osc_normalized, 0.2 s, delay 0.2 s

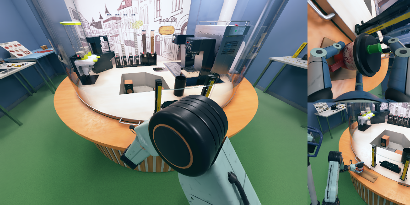R 492 213 72, 87 -31 -38, -12 -88 46, 90, tips 0 -46 147, 60 35 146, -37 23 147. Base. Camera 69 207 612, 79 -3 -62, -3 -100 0

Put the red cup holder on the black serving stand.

[0.001, 0.001, 0.013, 0.000, 0.000, 0.000, -0.06, 0.000, 0.000, 0.000, 0.000, 0.000, 0.000, 0.000, 0.000, 0.000, 0.000, 0.000, 0.000]
